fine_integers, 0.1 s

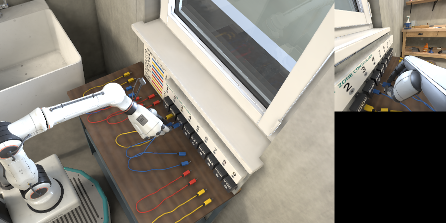R 656 -117 136, 62 -2 -79, -2 -100 0, 0, tips 23 52 175, 23 82 176, 9 64 89, -15 61 79, -31 60 72. Base. Camera 226 -631 1248, 35 43 -83, 83 -56 7
65647,-11725,13558,29590,-272,10239,0,2319,5181,17512,2289,8225,17645,936,6362,8893,-1473,6055,7932,-3124,5977,7194,0,0,0

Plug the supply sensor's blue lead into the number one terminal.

65913,-7472,15334,29574,-384,10226,0,2415,6873,16991,2570,6525,17031,928,6363,8882,-1426,6052,7954,-3036,5930,7233,4,-3,0
